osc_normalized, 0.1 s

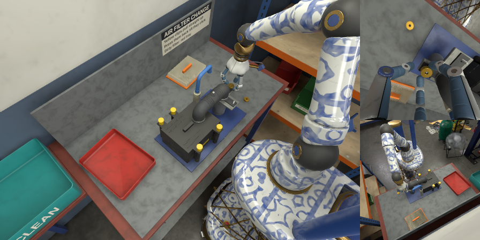R 446 -197 975, 0 0 -100, 0 100 0, 33, tips 0 -22 146, 23 17 148, -19 12 146. Base. Camera 161 458 1725, 36 -39 -85, -73 -69 1

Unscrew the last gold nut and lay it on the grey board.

[-0.004, 0.055, 0.000, 0.002, 0.000, -0.008, 0.58, 0.000, 0.000, 0.000, -0.001, -0.013, -0.001, 0.000, 0.000, 0.000, 0.000, 0.000, 0.000]
